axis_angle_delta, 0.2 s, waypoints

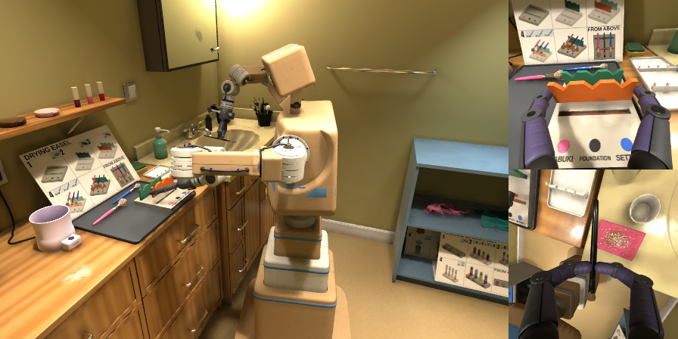R 384 -252 148, 18 26 -95, 4 -97 -25, 3, tips 0 -10 130, 0 10 130. L 521 80 72, 93 -19 -31, -21 -98 -1, 126, tips 0 71 146, 0 -72 147. Base. Camera -17 1149 640, 16 -90 -41, -99 -17 -1

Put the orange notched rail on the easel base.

right position: 0.0 0.0 0.0; rotation: -1.00 -0.05 0.06 0.1; gripper: 0.0; thumb: 0.0 0.7 -0.5; index: 0.0 -1.3 -0.9
left position: -0.3 0.0 -0.1; rotation: -0.40 -0.54 -0.74 0.5; gripper: 11.2; thumb: 0.0 -1.1 0.3; index: 0.0 1.7 0.5
base: 0.0 0.0 0.0
